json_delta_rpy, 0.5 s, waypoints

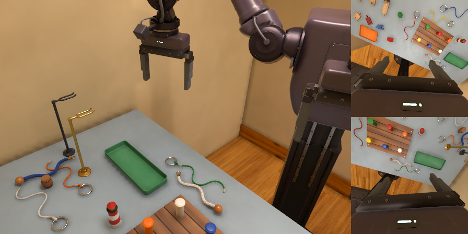R 298 -437 1242, 0 0 -100, 0 -100 0, 110. L 442 -50 1279, 0 0 -100, 0 -100 0, 110. Base. Camera 833 -141 1537, -74 -37 -56, -45 89 0

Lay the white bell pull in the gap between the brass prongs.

{"right": {"position": {"x": -9.9, "y": -14.4, "z": -63.8}, "rotation": {"roll": -0.3, "pitch": -0.1, "yaw": 9.9}, "grip": 0.62}, "left": {"position": {"x": -0.6, "y": -0.8, "z": 0.1}}, "base": {"forward": -0.1, "left": -0.1, "turn_left": 0.0}}
